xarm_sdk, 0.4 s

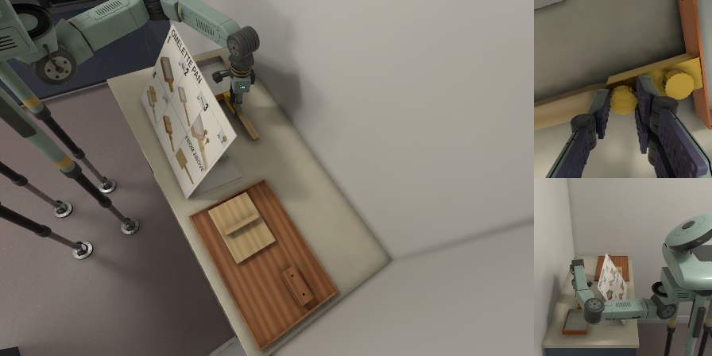R 678 -280 56, 0 0 -100, 39 92 0, 23. Base. Camera 262 -801 824, 38 26 -89, 79 -59 17
arm.set_servo_cartesian([677.8, -279.6, 55.9, 180.0, 0.1, 157.3])
arm.set_gripper_position(162)
base.move(0.0, 0.0, 0.0)

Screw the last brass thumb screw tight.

arm.set_servo_cartesian([677.8, -279.4, 55.0, 179.5, 0.0, 154.9])
arm.set_gripper_position(255)
base.move(0.0, 0.1, 0.0)
